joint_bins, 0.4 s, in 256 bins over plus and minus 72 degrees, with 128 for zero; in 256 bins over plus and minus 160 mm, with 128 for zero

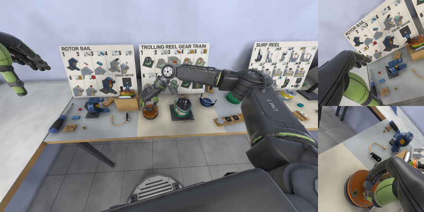R joints 85 35 -91 90 112 -59 -46, 473 -53 50, -1 0 -100, -6 100 0, 16, tips 15 32 123, 23 64 125, 6 62 124, -10 40 61, -21 40 55. L joints 106 60 -59 115 86 -106 52, 416 262 328, 0 0 -100, -100 0 0, 96, tips 15 12 123, 21 -106 124, 4 -106 125, -13 -107 122, -28 -104 102. Torso joints 330. Base. Camera 98 -16 495, 64 -15 -75, -22 -98 0

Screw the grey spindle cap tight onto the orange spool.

143 135 107 154 81 155 222 2 128 128 128 128 128 128 128 128 128 128 129 126 127 128 126 128 128 128 127 128 128 128 255 128 128 128 128 128 128 128 128 128 128 128 128 128 128 128 127 128 128 128
